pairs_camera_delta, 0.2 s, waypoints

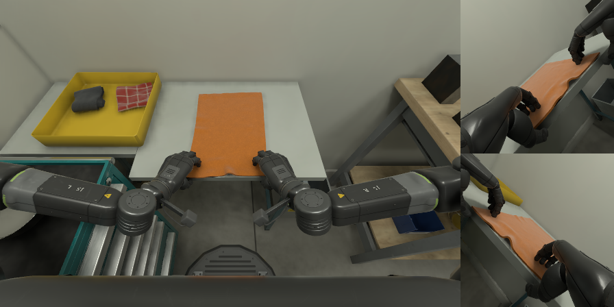R 92 60 595, -14 19 97, -31 -94 14, 48, tips 15 16 125, 21 80 126, 4 80 125, -13 78 121, -28 80 109. L -113 60 593, 14 19 97, -32 94 -13, 43, tips 15 -19 125, 21 -76 126, 4 -77 125, -13 -75 121, -27 -76 109. Base. Head 0 55. Camera 529, 0 -56 -83

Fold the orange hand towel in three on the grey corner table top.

R: position x=-2 y=+3 z=-2 rotation rx=-0.5 ry=+0.1 rz=-0.1 grip=-12 thumb thumb_x=-1 thumb_y=+6 thumb_z=+0 index index_x=+0 index_y=-8 index_z=+0 middle middle_x=+0 middle_y=-6 middle_z=+0 ring ring_x=+0 ring_y=-7 ring_z=+0 little little_x=+0 little_y=-7 little_z=+0 | L: position x=+2 y=+2 z=-2 rotation rx=-0.5 ry=-0.1 rz=+0.1 grip=-13 thumb thumb_x=+0 thumb_y=-6 thumb_z=+0 index index_x=+0 index_y=+8 index_z=+0 middle middle_x=+0 middle_y=+8 middle_z=+0 ring ring_x=+0 ring_y=+7 ring_z=+0 little little_x=+0 little_y=+7 little_z=+0 | base forward=+0 left=+0 turn_left=+0.0
